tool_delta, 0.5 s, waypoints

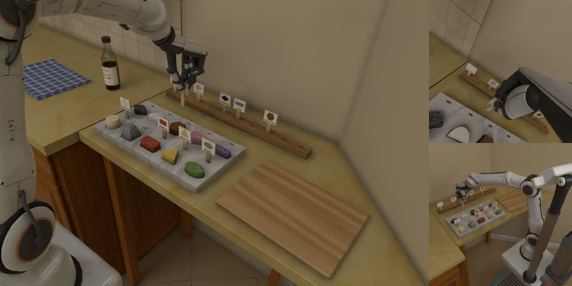R -83 459 959, 5 100 6, 62 -8 78, 0, tips 21 56 176, 33 78 178, 8 76 178, -14 59 81, -31 58 74. Base. Camera 604, 2 58 81, 100 -4 0

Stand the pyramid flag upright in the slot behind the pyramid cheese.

R533388499501500500500t501510497i499496499m500496498r499502498l500501499 B500500500
